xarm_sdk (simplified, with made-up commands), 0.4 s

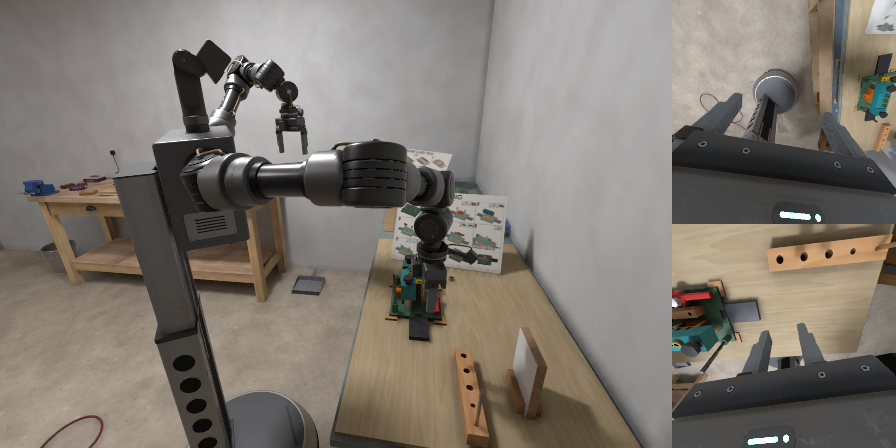R 515 -432 203, 1 1 -100, -41 -91 -2, 37. L 358 260 489, 1 0 -100, 57 -82 0, 110. Base. Camera 99 -1005 691, 29 88 -37, 94 -33 -5
right.set_servo_cartesian([514.9, -432.2, 203.1, -179.0, -0.4, -23.9])
right.set_gripper_position(284)
left.set_servo_cartesian([358.5, 260.5, 488.6, 179.8, -0.2, 34.7])
left.set_gripper_position(850)
base.move(0.0, 0.0, 0.0)

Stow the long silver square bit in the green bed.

right.set_servo_cartesian([502.1, -567.6, 202.2, -179.3, -0.3, -29.1])
left.set_servo_cartesian([359.0, 260.4, 488.5, 179.8, -0.2, 34.7])
base.move(0.1, 0.0, 0.0)
